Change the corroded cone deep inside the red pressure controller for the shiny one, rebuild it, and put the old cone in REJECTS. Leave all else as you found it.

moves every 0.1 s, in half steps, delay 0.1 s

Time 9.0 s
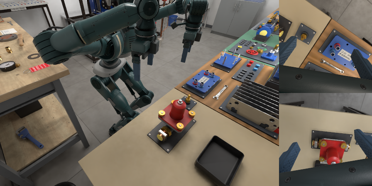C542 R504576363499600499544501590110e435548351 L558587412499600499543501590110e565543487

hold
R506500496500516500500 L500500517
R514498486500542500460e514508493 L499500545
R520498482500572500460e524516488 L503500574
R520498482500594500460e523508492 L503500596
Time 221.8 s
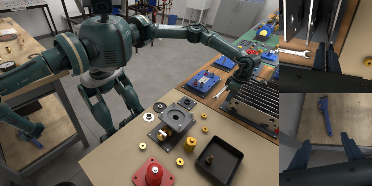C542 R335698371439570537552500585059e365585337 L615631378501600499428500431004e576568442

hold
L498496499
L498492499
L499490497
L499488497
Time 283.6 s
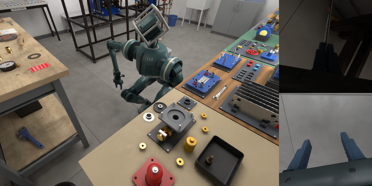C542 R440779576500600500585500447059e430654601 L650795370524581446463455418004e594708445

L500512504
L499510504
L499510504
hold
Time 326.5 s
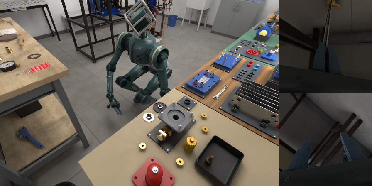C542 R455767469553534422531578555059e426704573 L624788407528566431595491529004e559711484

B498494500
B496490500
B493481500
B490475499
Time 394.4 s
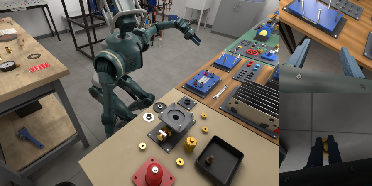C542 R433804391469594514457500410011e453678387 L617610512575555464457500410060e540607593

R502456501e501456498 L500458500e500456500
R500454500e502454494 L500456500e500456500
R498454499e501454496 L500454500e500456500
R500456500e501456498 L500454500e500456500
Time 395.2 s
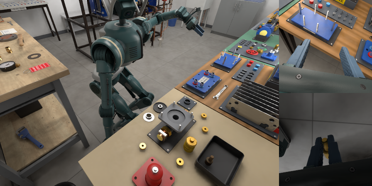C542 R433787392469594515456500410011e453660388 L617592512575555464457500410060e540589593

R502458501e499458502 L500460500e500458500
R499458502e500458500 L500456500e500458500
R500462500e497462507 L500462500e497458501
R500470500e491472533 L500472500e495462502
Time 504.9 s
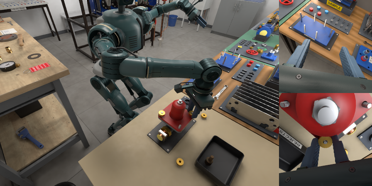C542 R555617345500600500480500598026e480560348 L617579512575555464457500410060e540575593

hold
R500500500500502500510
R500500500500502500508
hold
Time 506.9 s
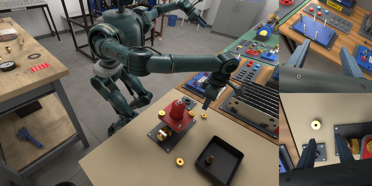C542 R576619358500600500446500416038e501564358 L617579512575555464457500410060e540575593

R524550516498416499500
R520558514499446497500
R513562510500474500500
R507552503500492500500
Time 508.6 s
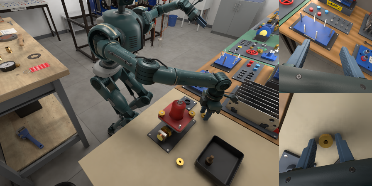C542 R582641362500600500498500400038e507576363 L617579512575555464457500410060e540575593

hold
hold
hold
hold
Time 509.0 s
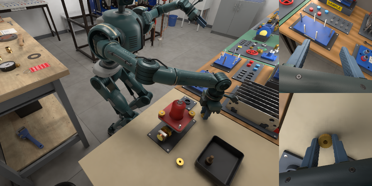C542 R582641362500600500498500400026e507576363 L617579512575555464457500410060e540575593

hold
R496476499500472500500
R492452499500442500500
R483436500498416499500
R471434502498400499500
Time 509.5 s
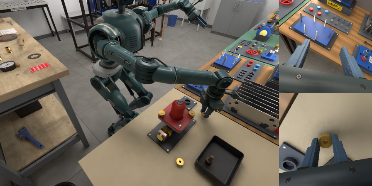C542 R581637362500600500518500402025e506574362 L617579512575555464457500410060e540575593

R461434500500392500500e459462473
R455438499502392501500
R451442498500392500500
R451444500500390500500
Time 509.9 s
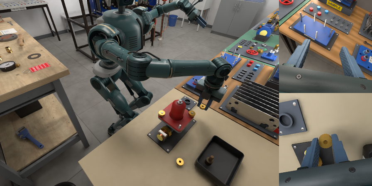C542 R572622362500600500585500448025e496566355 L617579512575555464457500410060e540575593

R449446499500392500500
R446448500499392502500
R444450499498392499500
R442452499498390499500
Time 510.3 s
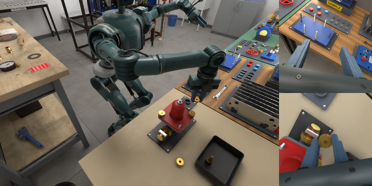C542 R563612361500600500599500513025e488564351 L617579512575555464457500410060e540575593

R441452498500390500500e451486483
R438456499499392502500e452488485
R435464500499392502500e448494486
R436480498500394500500e443500486
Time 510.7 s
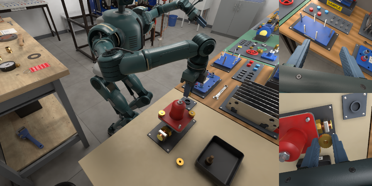C542 R550602361501600500560500580025e477561347 L617579512575555464457500410060e540575593

R451504498500404500500e455508489
R470528499500424500500
R489528500499456502500
hold
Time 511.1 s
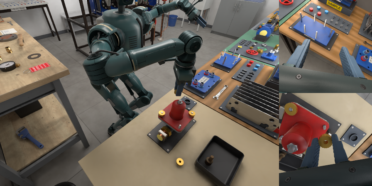C542 R540602361500600500498500600025e468563345 L617579512575555464457500410060e540575593

R499500502
R500500500500500500500
R500500500
R500504500
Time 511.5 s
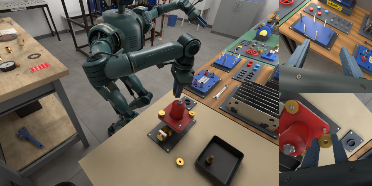C542 R539604361500600500490500600025e468564345 L617579512575555464457500410060e540575593

R499520497
R500538496501500498500
R499546497
R500540500
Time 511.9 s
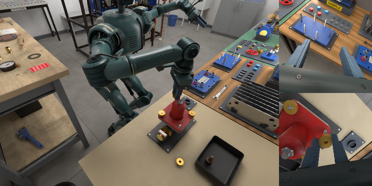C542 R539608361500600500490500599025e467565344 L617579512575555464457500410060e540575593

R500534500
R500528500500508500500
R500518500500546500500
R500506500500590500500
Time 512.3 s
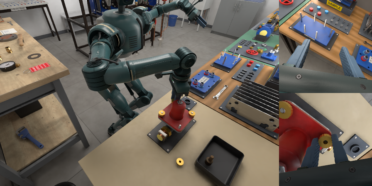C542 R539615360500600500492500600025e466568344 L617579512575555464457500410060e540575593

R500502500502614501500e500496500
R500502500502618501500
R500502500504616501500
R500502500504618501500
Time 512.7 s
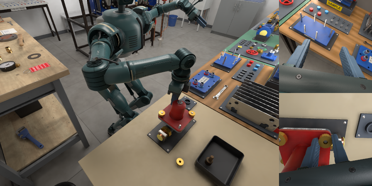C542 R540616361501600499560500580025e466568344 L617579512575555464457500410060e539574593

R500502500502618501500e496492500
R498502499502618501500
R498502499502618501500
R498502499502620501500
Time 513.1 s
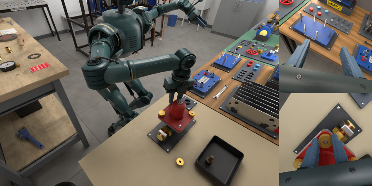C542 R540616361500600500600500509025e466567344 L617579513575555464457500410060e540575593

R498502499502618501500
R498502499502618501500e496492500
R498502499504618501500
R498502499504620501500
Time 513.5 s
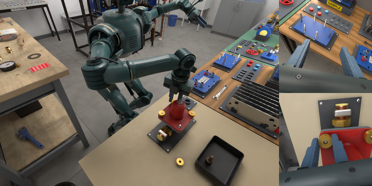C542 R540616361501600500573499431025e466566344 L617579512575555464457500410060e540575593

R498502499503618503500
R498502499503620503500
R498502499504618501500
R498502499504618501500e496490500
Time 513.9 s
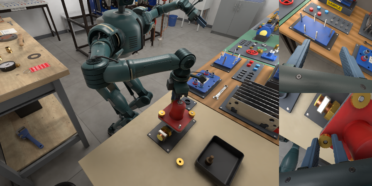C542 R540616361501600500496500400025e466566344 L617579513575555464457500410060e540575593

R498502499504618501500
R498502499504618501500
R498502499502618501500
R498502499502620501500
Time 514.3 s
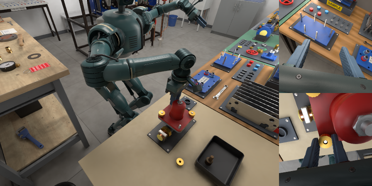C542 R540616361501600500423501436025e466565344 L617579513575555464457500410060e540575593

R498502499502618501500
R498502499504620501500e497492501
R498502499504618501500
R498502499501618503500
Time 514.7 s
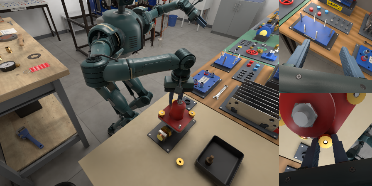C542 R540616361501600500401501517025e466564344 L617579512575555464457500410060e540575593

R498502499501618503500
R498502499503610503500
R498502499504572501500
hold
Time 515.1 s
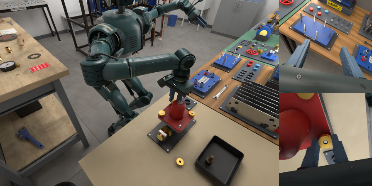C542 R540616361501600500445501584025e466564344 L617579513575555464457500410060e540575593

hold
hold
R498502499502500501510
R498502499502500501508
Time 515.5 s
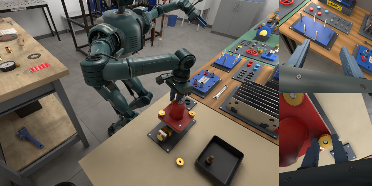C542 R540616361501600500456500590025e466564344 L617579513575555464457500410060e540575593

R500500500
hold
R502498501498472499500
R503500499498424499500e502494501
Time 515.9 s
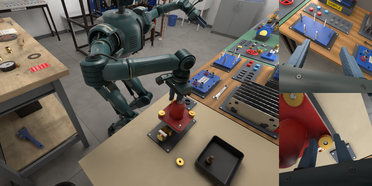C542 R539616360501600501455500589033e465564344 L617579512575555464457500410060e540575593

R502500501498390499500
R502500501498378499500
R502500501498374499500
R500500500498374499500
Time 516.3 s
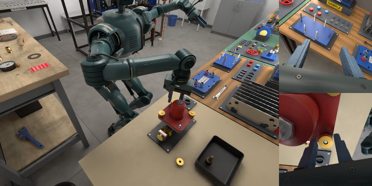C542 R540616361501600500405500533033e466564344 L617579512575555464457500410060e540575593

R500500500498374499500
R500500500499374497500e500500500
R501500498499374497500
R500500500499374497500
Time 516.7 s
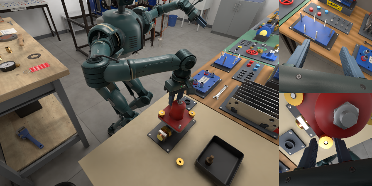C542 R540616360500600501416501446033e466565344 L617579512575555464457500410060e540575593

R500502500498376499500
R500500500496374499500e500500500
R500500500498374499500
R500500500499374497500
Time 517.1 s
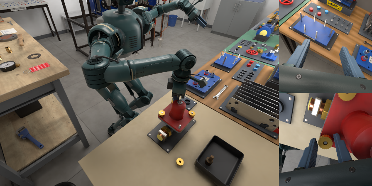C542 R540616360500600500490500401033e466566344 L617579512575555464457500410060e540575593

R500500500499374497500
R500500500498374499500e500500500
R500500500498374499500
R500500500498374499500
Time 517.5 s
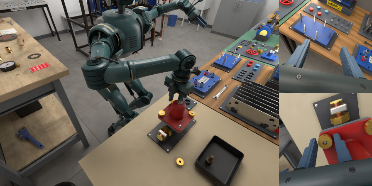C542 R540617360500600500572500430033e466567344 L617579512575555464457500410060e540575593

R500500500498376499500
R500500500498374499500
R500500500498374499500e500500500
R500500500498374499500
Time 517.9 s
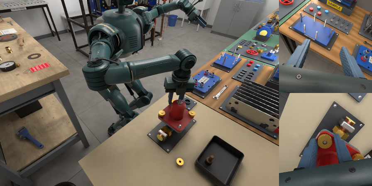C542 R540616360500600500599500513033e467568344 L617579512575555464457500410060e540575593

R500500500499402497467
R500500500500450500500
hold
hold
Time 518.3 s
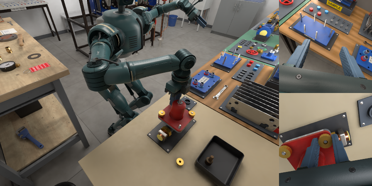C542 R540616360500600500577500564026e466568344 L617579512575555464457500410060e540575593

R500500500500528500500
R500500500500576500500e502494501
R500500500502610501500
R502500501502622501500
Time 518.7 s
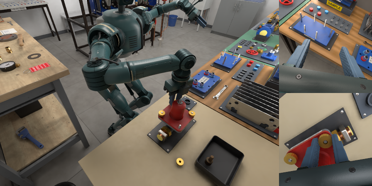C542 R540617360501600500597499524026e466567344 L617579512575555464457500410060e539575593

R502500501502626501500
R502500501502626501500e497490501
R502500501502626501500
R502500501502626501500
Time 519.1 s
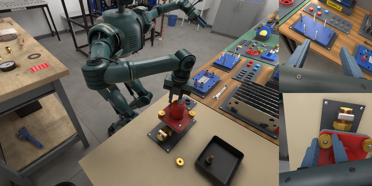C542 R540617360501600500586499448025e466567344 L617579512575555464457500410060e540575593

R502500501504626501500
R503500499504626501500
R503500499502628501500e502494501
R503500499502626501500
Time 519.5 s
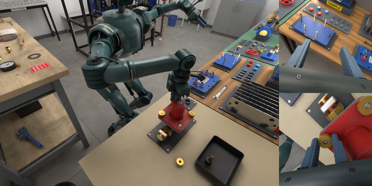C542 R539617361500600500513500401025e466567344 L617579513575555464457500410060e540575593

R503500499502626501500
R503500499502624501500
R503500499503624499500e497490501
R503500499503626499500
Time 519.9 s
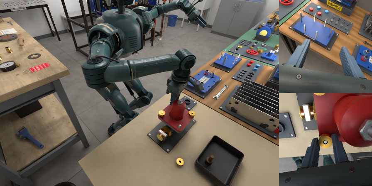C542 R539617361500600500423500436025e466565344 L617579512575555464457500410060e540575593

R503500499503626499500
R503500499503624499500
R503500499502626501500
R501500498502626501500
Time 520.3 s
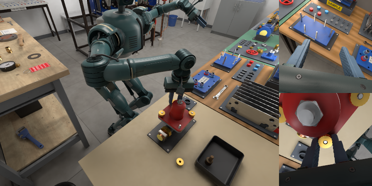C542 R540617361500600500401500510025e466565344 L617579512575555464457500410060e540575593

R501500498502626501500e496492500
R501500498502626501500
R501500498502598501500
R501500498502550501500
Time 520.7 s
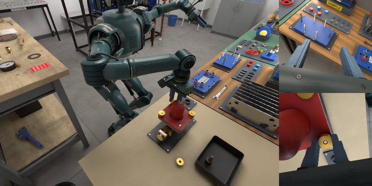C542 R540617361501600500445500584025e466564344 L617579513575555464457500410060e540575593

hold
R501500498500502500500
hold
hold
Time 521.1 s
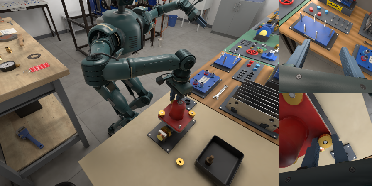C542 R540617361501600500456500590025e466564344 L617579512575555464457500410060e540575593

R501500498500500500510
R501500498500500500508
hold
hold
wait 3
